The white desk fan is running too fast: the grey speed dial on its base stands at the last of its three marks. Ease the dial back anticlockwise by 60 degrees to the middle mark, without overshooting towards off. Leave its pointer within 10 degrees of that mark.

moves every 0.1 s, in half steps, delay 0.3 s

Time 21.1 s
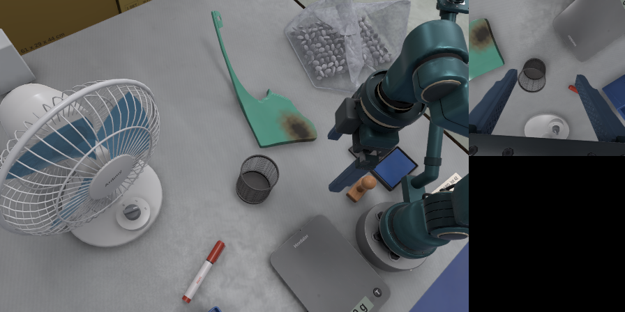C564 R549610304500600500489500401080

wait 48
R484510501498500507500
R467524500497500514500
R441542501493500528500
R421558500492500538500
R405568501490502545500
R398574502490502548500
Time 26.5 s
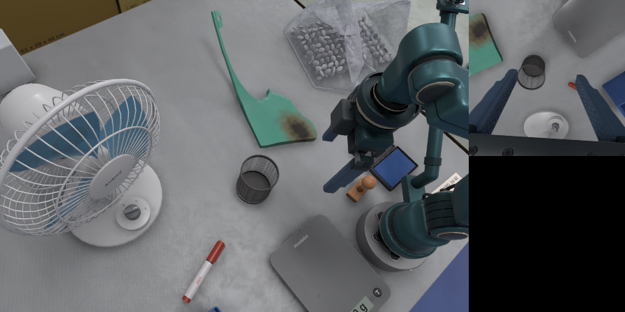C564 R546612304496600499489498401080

R395574502490504551500
R394574500491504552500
R391574497494504552500
R391572495495506551491
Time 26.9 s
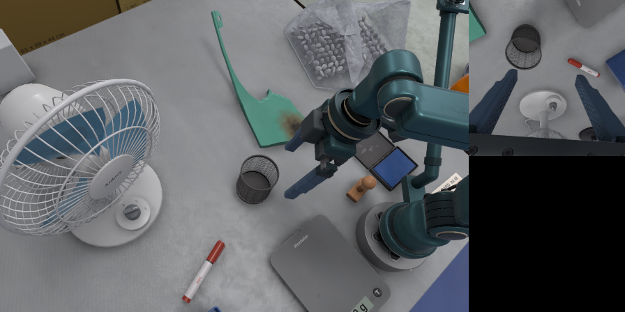C564 R532623304473596493490490401080

R390570490498510551500
R393566488501514551493
R397560486507518546500
R404552485510520540500
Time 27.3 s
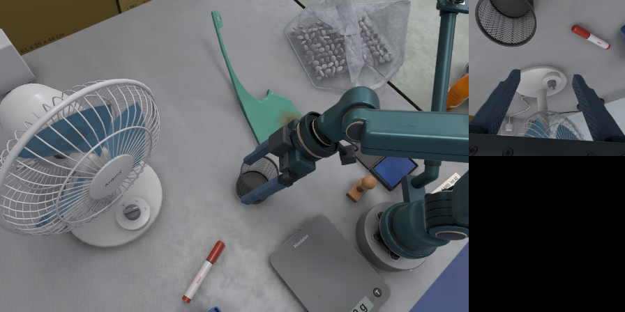C564 R512636303445583491491483402071

R418544486512520530493
R437534485510518523500
R451524485509516516500
R459518486509514513500
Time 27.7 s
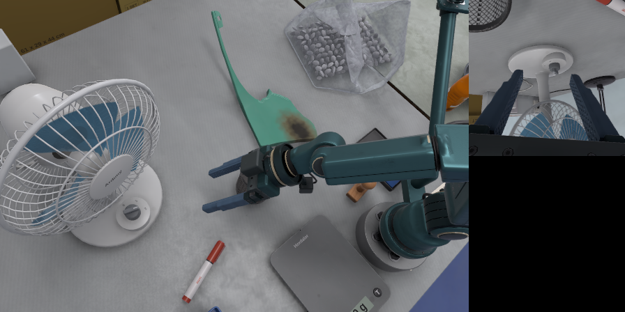C564 R499644302428570498486484402058

R464514487510512510500
R464514487508512509494
R451516483512518510500
R434522474515526513500
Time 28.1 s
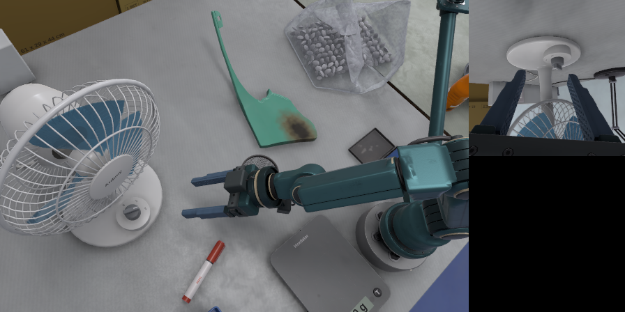C564 R490648299422561509479488403058

R426524468519532515500
R426524465521534513500
R439520467518530511500
R453516473514524509500
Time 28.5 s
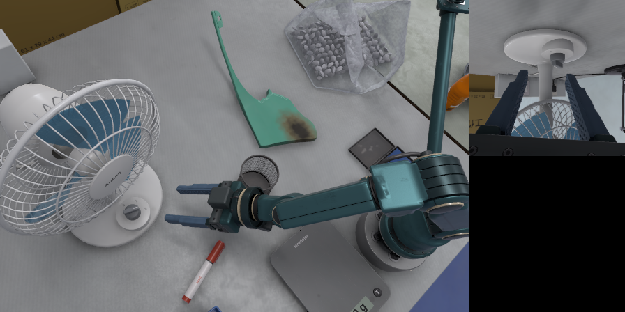C564 R482651297420556521470492405052

R471510481508516506500
hold
R495502494501504501500
hold
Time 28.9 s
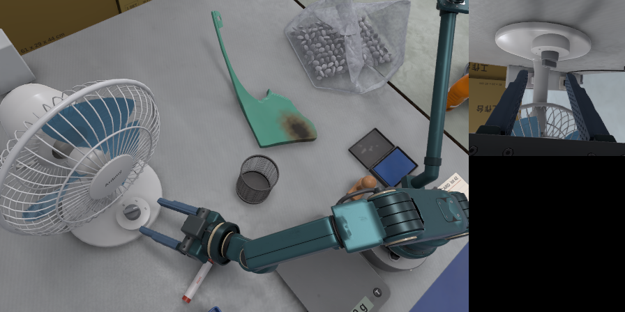C564 R472654292422548540454499411052

R500500500
hold
hold
hold
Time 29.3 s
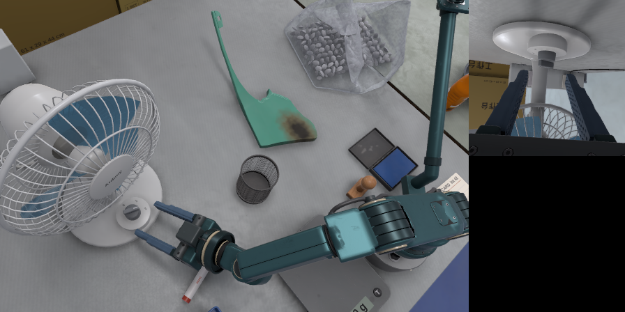C564 R472654291422547542452500412052

hold
hold
hold
hold
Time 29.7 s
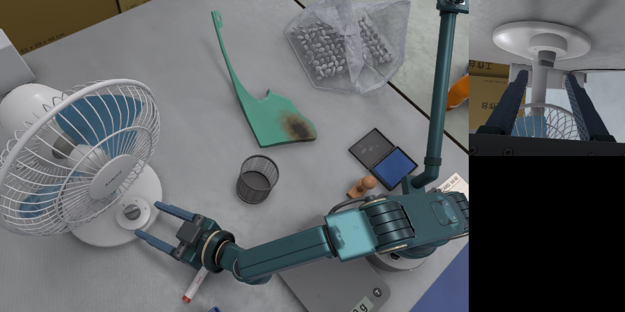C564 R472654291422547542452500412052

hold
R488510508
R478520515
R465532521
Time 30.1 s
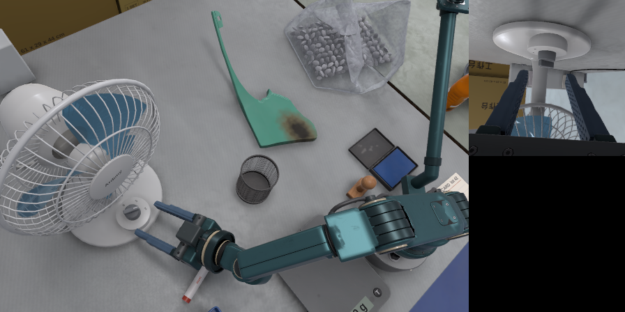C564 R472654291422547542452500412052

R459536524
R458536525
R459532524
R468524519501498499500
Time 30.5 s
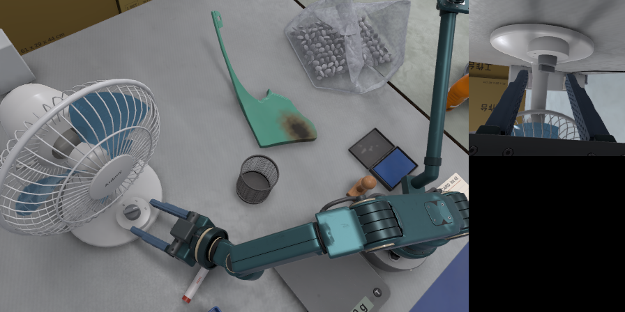C564 R467658294422547542452500412052

R475516515
R486510508
hold
hold
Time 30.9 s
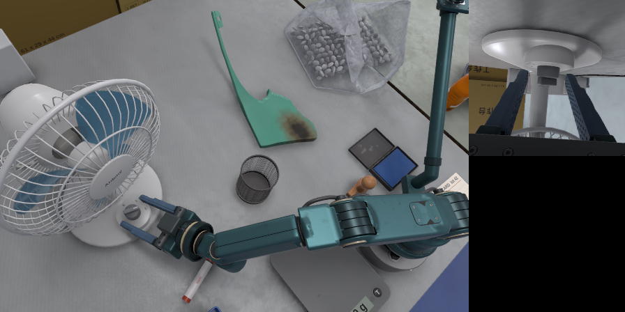C564 R462663297422547542453500412052

hold
hold
hold
hold
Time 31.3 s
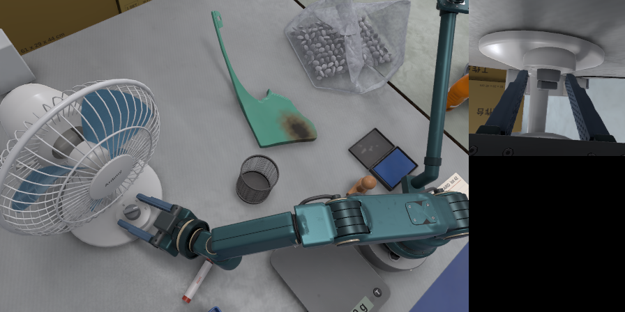C564 R461663298422547542453501412052

hold
hold
hold
R500500500500500500460
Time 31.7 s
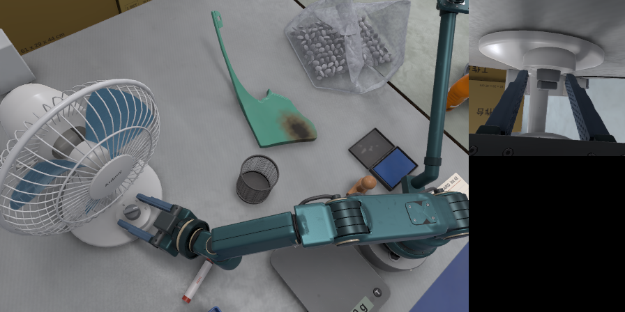C564 R461663298422547542453501412052

R500500500500500500460
R500500500500500500460
R501500501501502501490
R501500501501500501490
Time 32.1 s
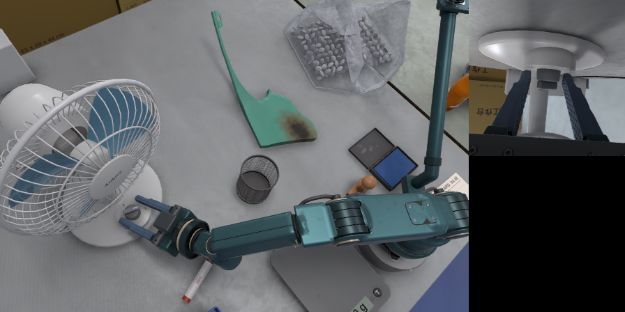C564 R461663297422547541453500412031

R500500500500496503490
R500498500499490501500
R499498499499484501500
R499500499499478501500
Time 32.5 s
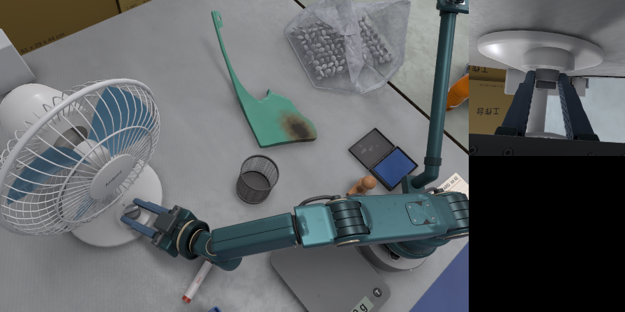C564 R461663297422547541454500411031

R499498499499472501500
R500500497499468501500
R500500497500468500500
R500498500500470500500
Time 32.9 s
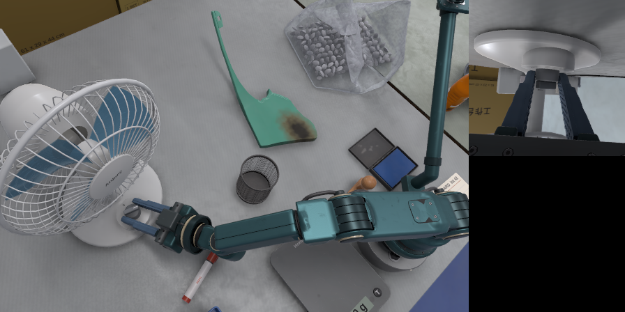C564 R461663297418546533463500407031

R500498500500474500500
R500498500500476500500
R500500500500478500500
R500498500500478500500
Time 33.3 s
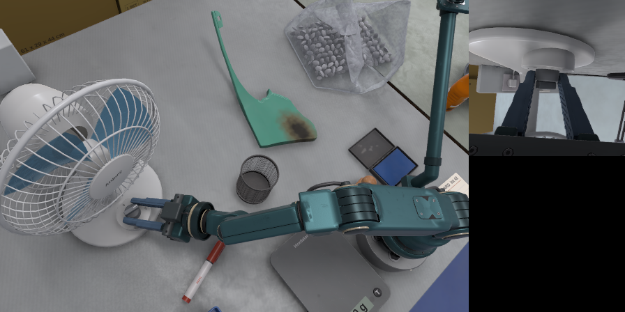C564 R461663297413546518480500402031

R500498500500478500500
R500498500500476500500
R500500500500476500500
R500498500500474500500
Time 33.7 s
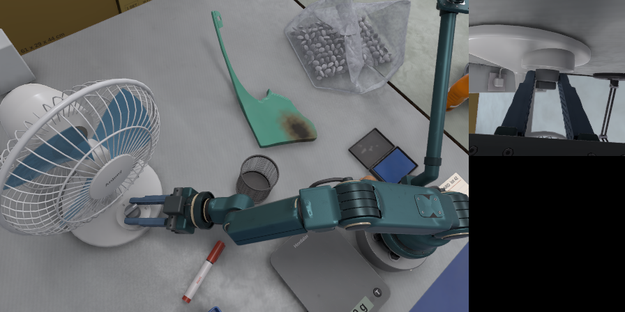C564 R461663297412546508491500400031

R500498500500472500500
R499498499500470500500
R499498499500468500500
R500498497500468500500
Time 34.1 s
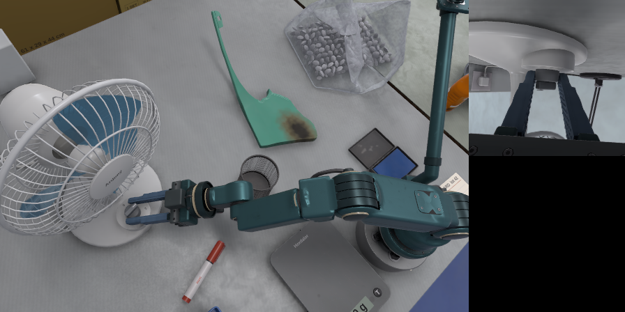C564 R461663296412547494507500400031

R500498497499468501500
R500498497499468501500
R500498497499468501500
R500498497499470501500
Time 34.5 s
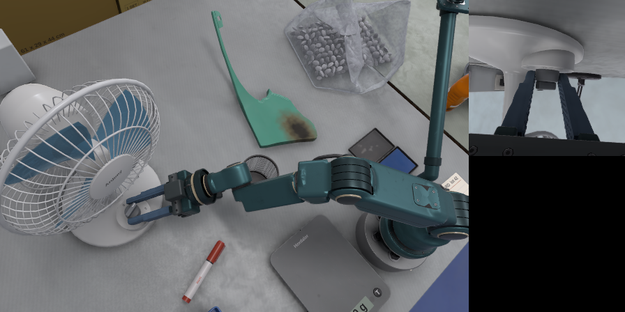C564 R461663296414547479524500403031

R500498497499472501500
R500498497499476501500
R500498497499478501500
R500498500499482501500
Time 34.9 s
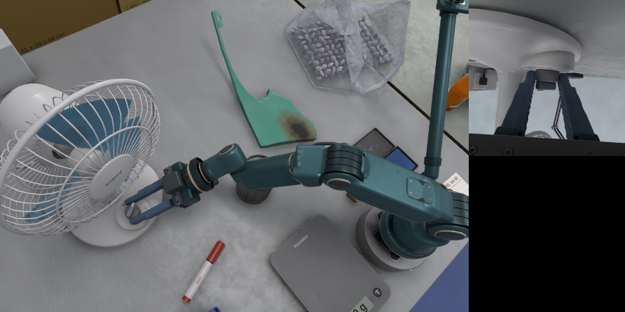C564 R461663296419547466539500408031

R500498500499486501500
hold
hold
R500498500
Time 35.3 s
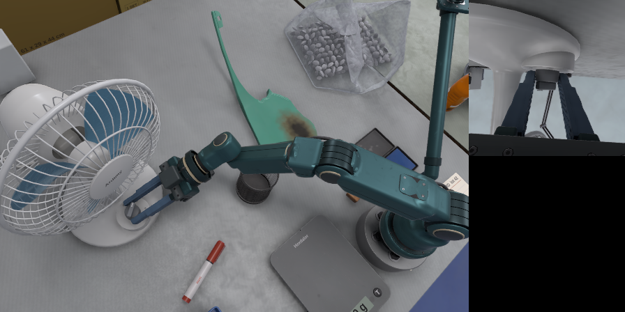C564 R461663296424547456550500414031

hold
hold
hold
hold
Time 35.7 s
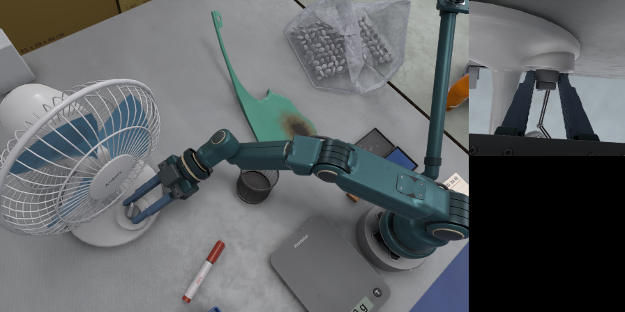C564 R461663296424547455551500414031

hold
hold
hold
hold
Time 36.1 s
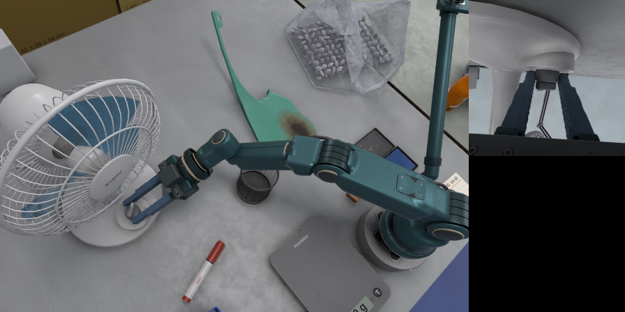C564 R461663296424547455551500414031

R500498500500500500514
hold
R500500500
hold
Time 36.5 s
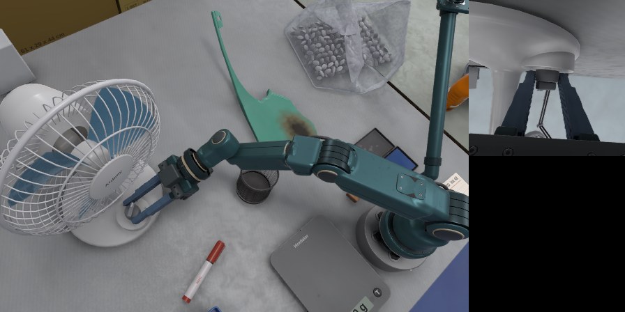C564 R461663296424547455551500414044

hold
R507496504500500497500
R517488509503500494500
R532474520506500489500
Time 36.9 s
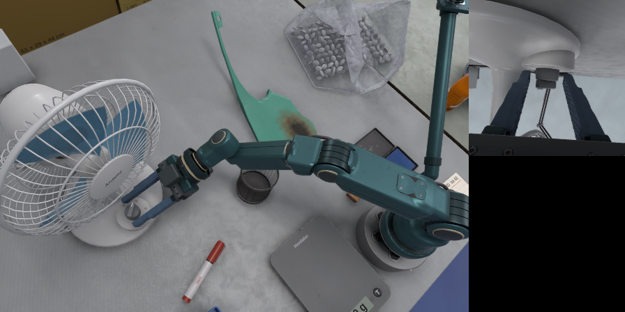C564 R461663296424547455551500414045

R547462527509500483518
R558452536511500482500
R565446538512500481533
R566442539512498481500
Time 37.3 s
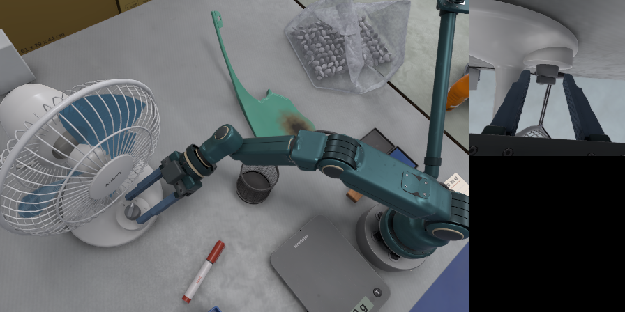C564 R465660298426551456551500414047

R565442538511500479500
R555450533509500483500
R546460526506500486500
R529474517
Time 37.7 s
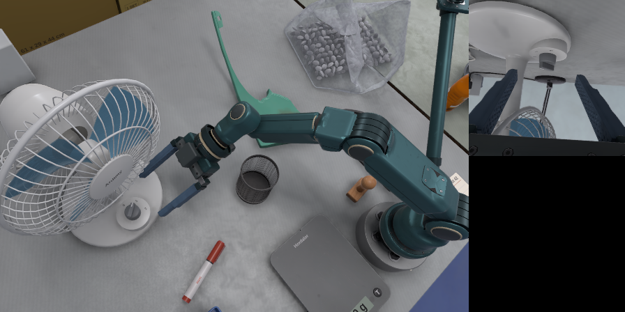C564 R473652303431560459552500414080

R517486509
hold
hold
hold
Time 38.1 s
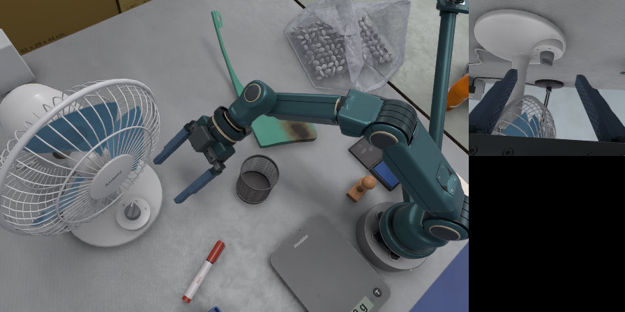C564 R481646308436566461551500414080

hold
hold
hold
hold
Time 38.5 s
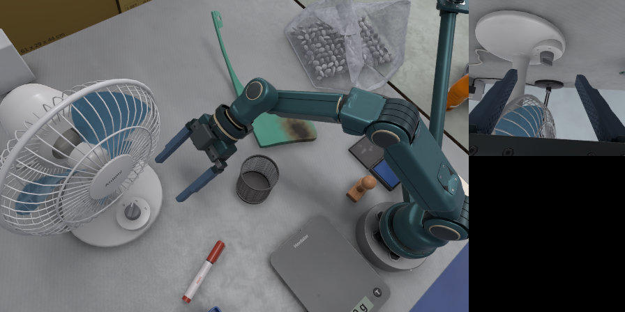C564 R481646308436566461551500414080

hold
hold
hold
hold
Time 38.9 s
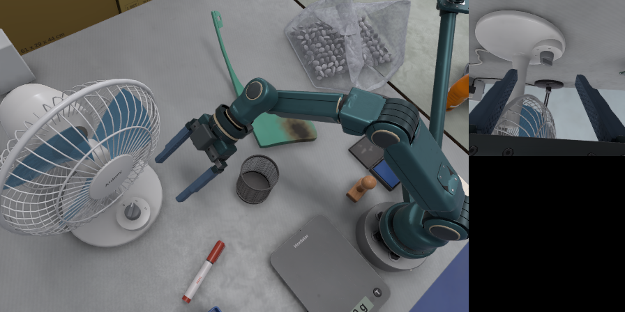C564 R481646308436566461551500414080

hold
hold
hold
hold
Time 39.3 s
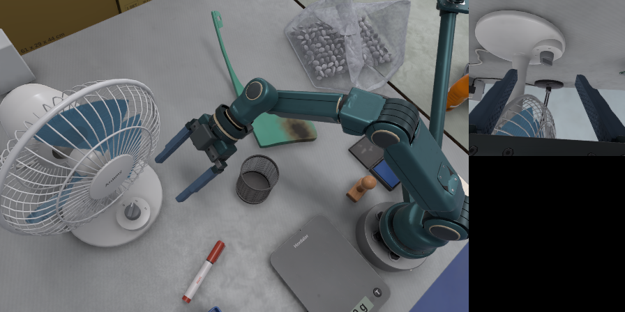C564 R481646308436566461551500414080

hold
hold
hold
hold
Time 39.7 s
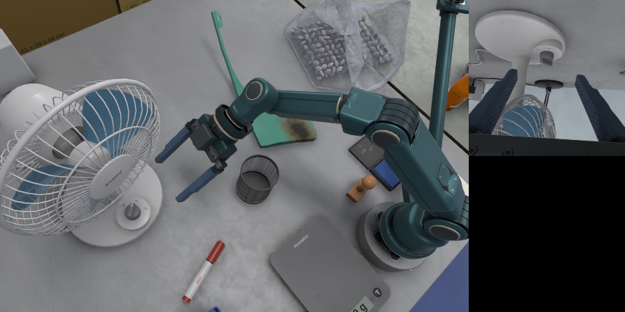C564 R481646308436566461551500414080

hold
hold
hold
hold
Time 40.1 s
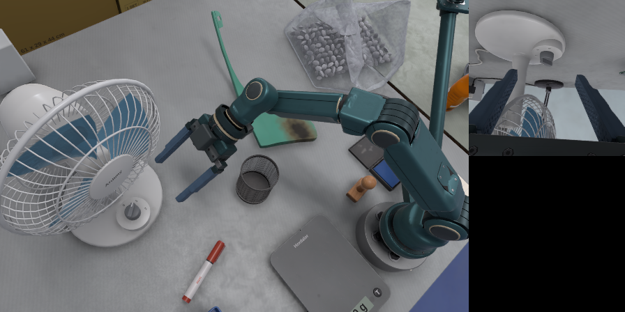C564 R481646308436566461551500414080

hold
hold
hold
hold
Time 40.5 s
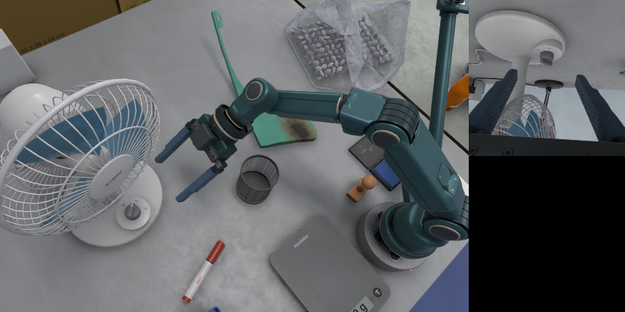C564 R481646308436566461551500414080

done
